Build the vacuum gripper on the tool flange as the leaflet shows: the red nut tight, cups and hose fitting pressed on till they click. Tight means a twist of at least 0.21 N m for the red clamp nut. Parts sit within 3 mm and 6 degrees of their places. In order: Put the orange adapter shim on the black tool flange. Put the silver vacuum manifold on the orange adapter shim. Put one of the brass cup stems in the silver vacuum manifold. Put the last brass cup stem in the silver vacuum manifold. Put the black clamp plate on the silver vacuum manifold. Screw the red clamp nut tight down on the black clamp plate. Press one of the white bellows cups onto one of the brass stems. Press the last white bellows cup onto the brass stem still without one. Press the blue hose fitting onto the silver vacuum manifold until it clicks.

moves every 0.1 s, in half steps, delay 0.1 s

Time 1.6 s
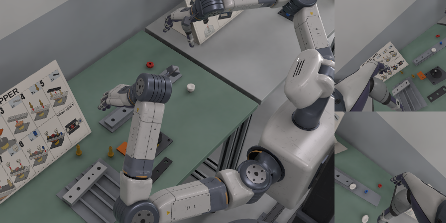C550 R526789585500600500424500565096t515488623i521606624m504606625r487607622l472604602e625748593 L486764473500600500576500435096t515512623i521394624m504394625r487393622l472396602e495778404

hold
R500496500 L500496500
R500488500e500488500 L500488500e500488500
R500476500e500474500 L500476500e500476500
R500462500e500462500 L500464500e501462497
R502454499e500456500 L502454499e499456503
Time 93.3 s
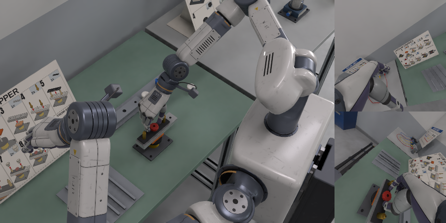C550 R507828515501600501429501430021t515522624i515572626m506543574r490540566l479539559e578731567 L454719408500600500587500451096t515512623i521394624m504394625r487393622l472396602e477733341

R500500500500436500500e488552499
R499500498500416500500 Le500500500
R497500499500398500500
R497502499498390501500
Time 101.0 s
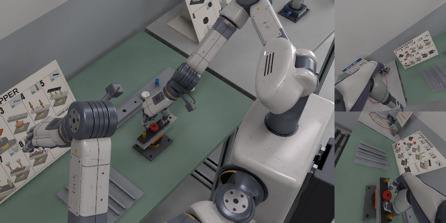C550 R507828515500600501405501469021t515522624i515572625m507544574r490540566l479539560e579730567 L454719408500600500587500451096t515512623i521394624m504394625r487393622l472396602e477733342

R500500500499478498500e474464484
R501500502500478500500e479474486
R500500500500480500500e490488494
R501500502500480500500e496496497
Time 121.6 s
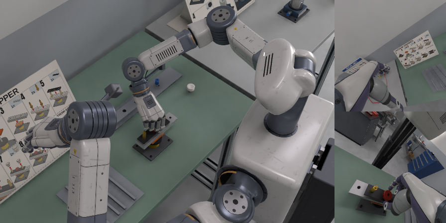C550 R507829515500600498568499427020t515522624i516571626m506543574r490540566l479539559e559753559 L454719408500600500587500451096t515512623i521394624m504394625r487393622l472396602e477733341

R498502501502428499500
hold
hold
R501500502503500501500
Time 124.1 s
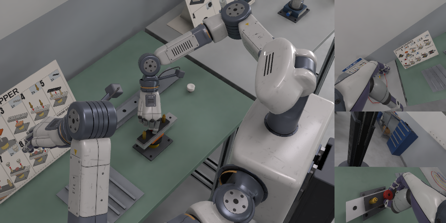C550 R507830515501600501497501400012t514528624i515566625m507544565r490540558l479540552e573752566 L454719408500600500587500451096t515512623i521394624m504394625r487393622l472396602e477733341

R500500500499580503500e543462514
R498500501500564500500
R498500501500558500500r499502499e502450499
R498500501501554502500
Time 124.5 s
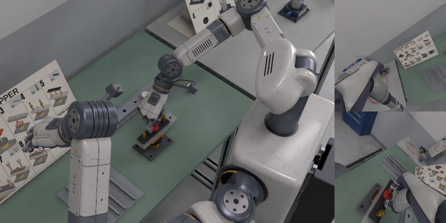C550 R507830515501600500441501419013t514528624i515566625m507545563r490541557l478541551e583744569 L454719408500600500587500451096t515512623i521394624m504394625r487393622l472396602e477733341

R500500500500548500500e482446491
R500500500499542498500
R499502498500540500500
R500502500500540500500
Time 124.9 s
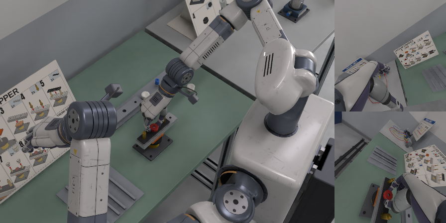C550 R507830515501600500419501441013t514528624i515566625m507545563r490543556l478542551e581735568 L454719408500600500587500451096t515512623i521394624m504394625r487393622l472396602e477733341

R500500500500542500500
R500502500502558499500
R500502500502580499500t505519495i503483495e509566500
R498500501501596502500
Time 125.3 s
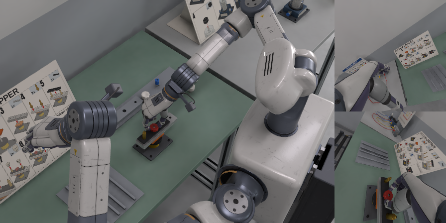C550 R507830515501600500406501466013t513527624i515565625m507545563r490543556l478542551e587746570 L454719408500600500587500451096t515512623i521394624m504394625r487393622l472396602e477733341

R498500501501608502500e456560484
R498500501501612502500
R497502499502614499500e409552464
R497502499502616499500
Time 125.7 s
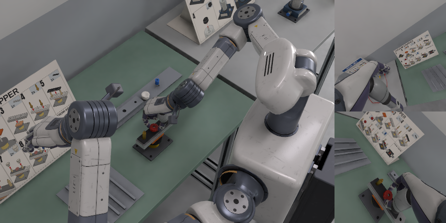C550 R507830515500600499409500542013t514527625i516565625m507545563r490543556l478542551e580758568 L454719408500600500587500451096t515512623i521394624m504394625r487393622l472396602e477733341

R497500499504616498500e405552446
R499502498501616497500e410536443
R499502498501614497500e410498447
R499500498503596496500e424478458
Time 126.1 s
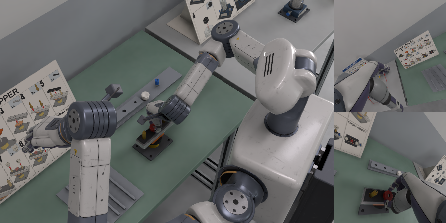C550 R507830515499600499467501594013t513527625i516565625m507545563r490543556l478542551e563767558 L454719408500600500587500451096t515512623i521394624m504394625r487393622l472396602e477733341

R497500499503554496500
Rt506519494
hold
hold
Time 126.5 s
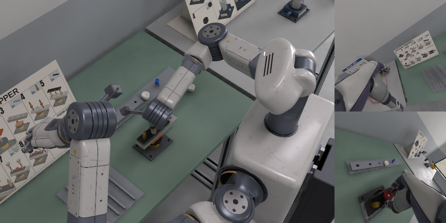C550 R507830515500600500510500599013t513527625i515565625m507545563r490543556l478542551e553765553 L454719408500600500587500451096t515512623i521394624m504394625r487393622l472396602e477733341

Rt505515496i502486496
R497500499t501506499i500495499
Rt499499500i500501500
Rt499497500i500503500
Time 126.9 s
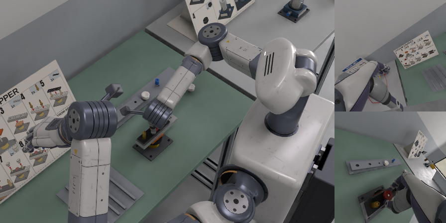C550 R507830515500600500510500599013t514527624i515566625m507545563r490543556l478542551e553765553 L454719408500600500587500451096t515512623i521394624m504394625r487393622l472396602e477733341

Rt500495500i501504500
Rt501494500i500505500m500499505r500498503l500499503
Rt502497500m500499506r500498507
Ri500502500m499500507l501498506
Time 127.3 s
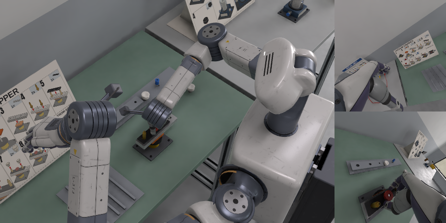C550 R507830515500600500510500599020t513522625i516570626m507544564r490542557l478541552e553765553 L454719408500600500587500451096t515512623i521394624m504394625r487393622l472396602e477733341

R500500500500494500500m499500506r500500503e496486502
R500498500500458500500i500499500m500500505r500500502l500500503e505452518
R500496500500414500500m500500502r500500502l500500502e525432535
R503494501500386500500m500500502l500500502
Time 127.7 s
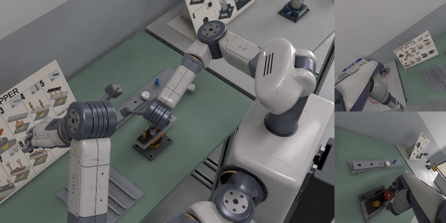C550 R507830515500600500500500600022t515521624i516573626m506544572r490541563l479539557e553761554 L454719408500600500587500451096t515512623i521394624m504394625r487393622l472396602e477733341

R503494501497378499500r500500502
R503494501497380499500r500500502
R500496500498380501500m500500501e598458546
R500498500498378501500
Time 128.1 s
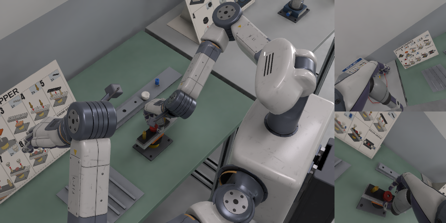C550 R507829515501600500427501568021t515521624i515572626m506543574r490541565l478539559e567750563 L454719408500600500587500451096t515512623i521394624m504394625r487393622l472396602e477733341

R500498500498380501500e578444525
R500498500498386501500
R501500497498392501500e498412492
R498500501496414502500
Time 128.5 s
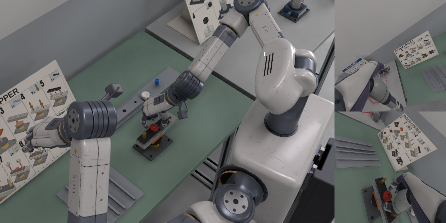C550 R507829515502600501400502492021t515521624i515572626m506543574r490541566l478539559e581739569 L454719408500600500587500451096t515512623i521394624m504394625r487393622l472396602e477733341

R496496505496446502500e459422474
R497498504498470501500e472456481
R500500500500478500500e480480488
R501500502500478500500e491494496
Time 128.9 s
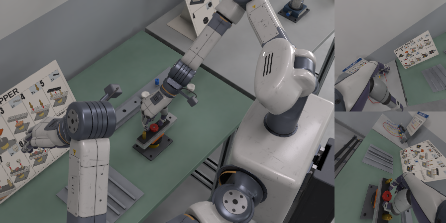C550 R507829515500600500414500449021t515521624i515572626m506543574r490541566l478539559e575724565 L453719408500600500587500451096t515512623i521394624m504394625r487393622l472396602e477733341

R499500503500478500500e498504501
R498502501500478500500e512524510
R499500498500476500500
R501500497500476500500
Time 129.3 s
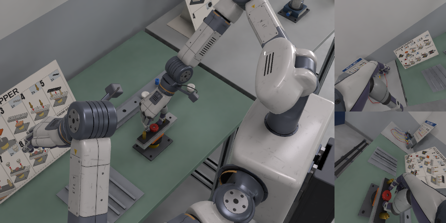C550 R507829515500600500422500437021t515521624i515572626m506543574r490541566l478539559e575725565 L454719408500600500587500451096t515512623i521394624m504394625r487393622l472396602e477733341

R502500499500476500500
R500500500500474500500e523554513
R500500500499456498500e523580513
R501500502499436498500
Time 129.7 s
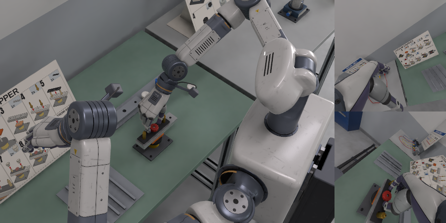C550 R507829515500600501435501424021t515521624i515572626m506543574r490541566l478539559e580736568 L454719408500600500587500451096t515512623i521394624m504394625r487393622l472396602e477733341

R501500502498418501500
R498500501498402501500
R499502498500388500500e419530470
R498502496500382500500e406514461
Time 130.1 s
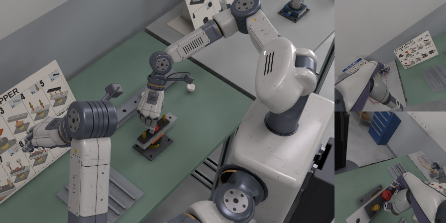C550 R507829515500600500483500401021t515521624i515572626m506543574r490541566l478539559e577749567 L454719408500600500587500451096t515512623i521394624m504394625r487393622l472396602e477733341

R497502499500380500500
R498504501501380497500e402502445
R500504500502380499500
R500506500502378499500e419486443
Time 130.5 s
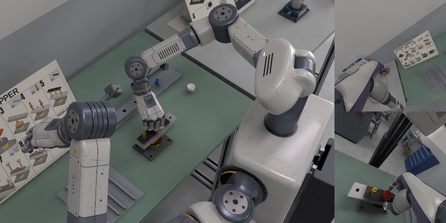C550 R507829515500600499553500415021t515521624i515572626m506543574r490541566l478539559e558752559 L454719408500600500587500451096t515512623i521394624m504394625r487393622l472396602e477733341

R500508500502384499500e430478446
R497502504503426501500
R499500503503470501500
hold
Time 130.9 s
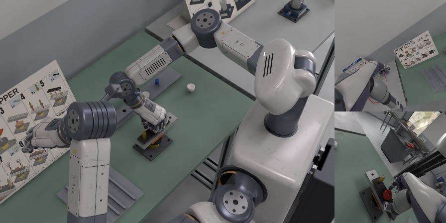C550 R507830515500600499599499483021t515521624i515572626m506543574r490541566l478539559e545749550 L454719408500600500587500451096t515512623i521394624m504394625r487393622l472396602e477733342

hold
R501502502502500499500
Rt501505500i500494500
R499500498
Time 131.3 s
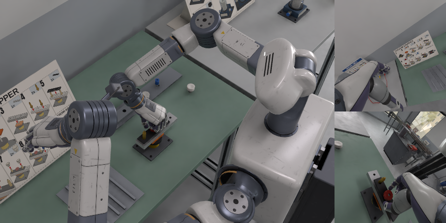C550 R507830515500600500599500485021t515521624i515572626m506543574r490541566l478539559e545749549 L454719408500600500587500451096t515512623i521394624m504394625r487393622l472396602e477733342

Rt500505500i499494500
Rt500505500i500498499
Ri500499499
Rt500507498i501489497
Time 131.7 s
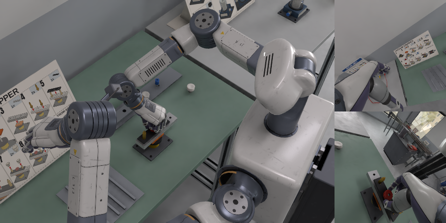C550 R507830515501600500599499485014t515526625i515568626m506543574r490541566l478539559e545749549 L454719408500600500587500451096t515512623i521394624m504394625r487393622l472396602e477733342

Rt502522493i504474492m500500497r500500497l501500498
Rt504535484i507461482
R500500500500524500500t505539482i508459479m500500497l501500497
R499500503500568500500t505539481m500500497r500500497e532506526
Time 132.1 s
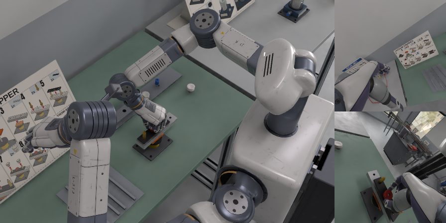C550 R507830515501600500599499485011t515528624i516566625m506544572r490541564l479539558e545749549 L454719408500600500587500451096t515512623i521394624m504394625r487393622l472396602e477733342

R501500502500602500500m500500497l501500498
R501500502501614502500m500500497r500500497l501500498e572506553
R500500500501616502500i508459479m500500497r500500497l500500498
R500500500500616500500e587500552
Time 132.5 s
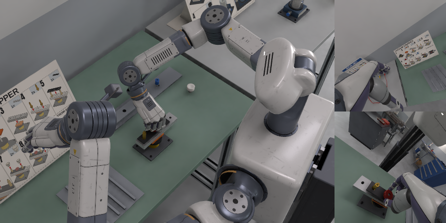C550 R507830515500600501567500426011t515529624i515566625m506544568r490540561l479540555e554750556 L454719408500600500587500451096t515512623i521394624m504394625r487393622l472396602e477733341

R500500500500618500500m500500497r500501497l500500498e593490549
R500500500501616502500
R500500500501610502500m500500497r500501498l500501498e585476535
R500500500499602503500
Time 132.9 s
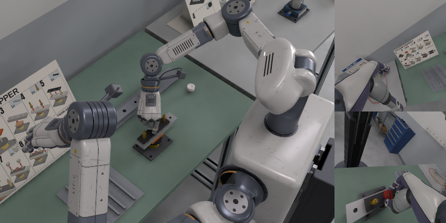C550 R507830515501600501491501400011t515529624i515566625m506544565r490541558l479540553e571749566 L454719408500600500587500451096t515512623i521394624m504394625r487393622l472396602e477733341

R500502500501592502500
R500500500501574502500m500501499r500501499l500501499e526454507
R497500499500552500500
R498502501500542500500
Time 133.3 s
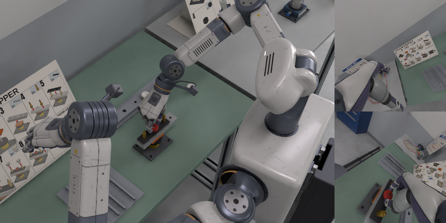C550 R507830515500600500437500422011t515529624i515566625m506544563r490542557l478541551e582742569 L454719408500600500587500451096t515512623i521394624m504394625r487393622l472396602e477733341

R498500501500540500500e487456493
R500500500500538500500e495480496
R499502498499542498500e519524506
R499502498500552500500e547572516
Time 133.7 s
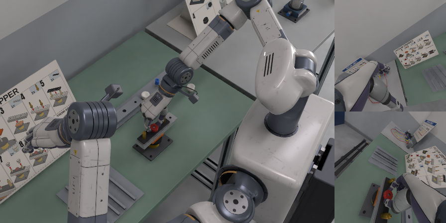C550 R507830515500600500419500442011t514529624i515566625m506545563r490542556l478541551e581735568 L454719408500600500587500451096t515512623i521394624m504394625r487393622l472396602e477733341

R499502498502560499500e551596512
R498500501502566499500e541594506 Le500498500
R498502501502578499500t509539482r499501499
R498502501503596501500
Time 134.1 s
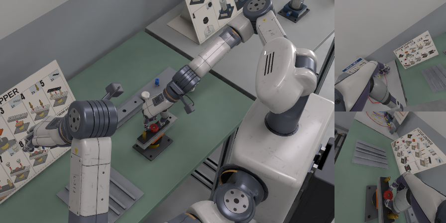C550 R507830515501600499402501480011t513529624i515566625m506545563r490542556l478541551e589750570 L454719408500600500587500451096t515512623i521394624m504394625r487393622l472396602e477733341

R498500501503608501500e452558482
R498502501500614500500
R498500501502592499500
R498500501502552499500
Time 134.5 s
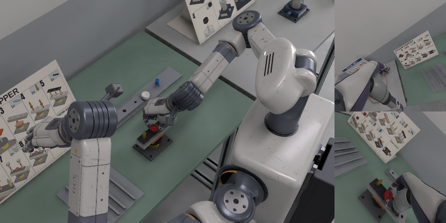C550 R507830515500600499409501542012t514528624i515565625m506545563r489543556l478541551e583762567 L454719408500600500587500451096t515512623i521394624m504394625r487393622l472396602e477733341

hold
hold
Rt511540481i507461480
R499500503501504497500
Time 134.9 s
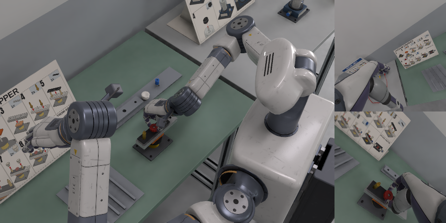C550 R507830515500600499421500561012t512528624i516565625m506545563r489543556l478541551e578766565 L454719408500600500587500451096t515512623i521394624m504394625r487393622l472396602e477733341

R499500503502524499500
R499500503502546499500e460518480
R499500503502558499500
R499500503501558497500
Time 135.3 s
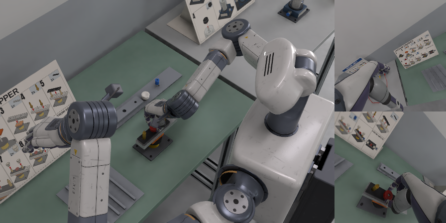C550 R507830515500600500434500575012t512528624i516565625m506545563r489543556l478541551e574768563 L454719408500600500587500451096t515512623i521394624m504394625r487393622l472396602e477733341

R499500503499540498500t513540480i507461480
hold
hold
R502500504502502499500
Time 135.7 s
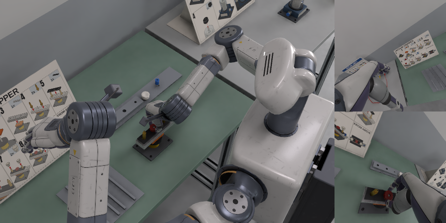C550 R507830515500600499452500588012t511528624i516565625m506545563r489543556l478541551e569772559 L454719408500600500587500451096t515512623i521394624m504394625r487393622l472396602e477733341

hold
Rt514540480i507462481
R501500502499512498500
R502500504499530498500
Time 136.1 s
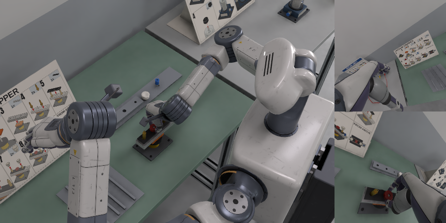C550 R507830515500600500453500588012t512528624i516565625m506545563r489543556l478541551e568772559 L454719408500600500587500451096t515512623i521394624m504394625r487393622l472396602e477733341

R501500502500544500500t514541480e468508481
R501500502502550499500e456492480
R499500503502540499500e463486485
R501500502499522498500t515541480
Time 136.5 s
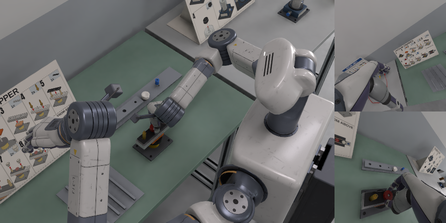C550 R507830515500600500480500598012t512528624i516565625m506545563r489543556l478541551e563773556 L454719408500600500587500451096t515512623i521394624m504394625r487393622l472396602e477733341

hold
R496500500500502500500
hold
Rt515541479i507464482
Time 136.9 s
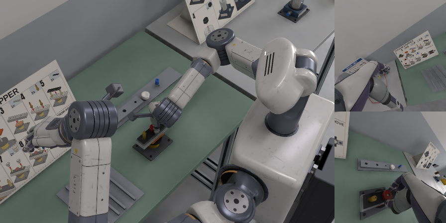C550 R508830515500600500485500599011t513528624i516564625m506545563r489543556l478541551e561772555 L454719408500600500587500451096t515512623i521394624m504394625r487393622l472396602e477733341

R494500501500504500500
R493500499500514500500e484490495
R490500498500526500500e471484488
R487498497500534500500e470488486
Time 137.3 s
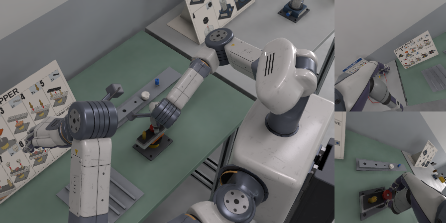C550 R508830515501600501491499600011t512528624i515564625m507545563r489543556l478541551e560772555 L454719408500600500587500451096t515512623i521394624m504394625r487393622l472396602e477733341

R488498499498534501500e475488486
R491498500498524501500t520541479e482488491
Re491494496
hold
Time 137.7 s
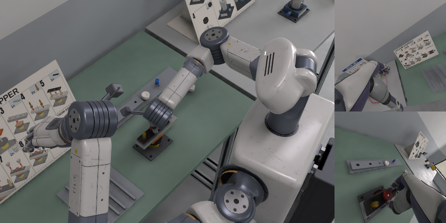C550 R507830515501600500509500600011t508529623i516564625m507545563r489543556l478541551e555769553 L454719408500600500587500451096t515512623i521394624m504394625r487393622l472396602e477733341

hold
Rt516532488i505472488
Rt507511497i501490497
Rt500499500i500501500
Rt501497500i501503500
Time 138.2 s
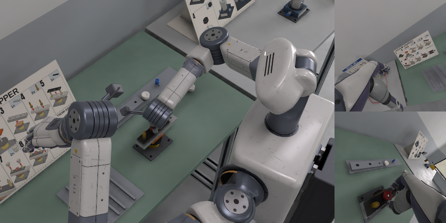C550 R507830515501600500509500600012t507527623i515564625m507545563r489543556l478541551e555769553 L454719408500600500587500451096t515512623i521394624m504394625r487393622l472396602e477733341

Rt502496500i501505500
Rt506493500i500508500m500499505r500498504l500500503
Rt507495501m500498507r500499504l500499503
Rt506498501i499502500m500499509r501498507l501498506
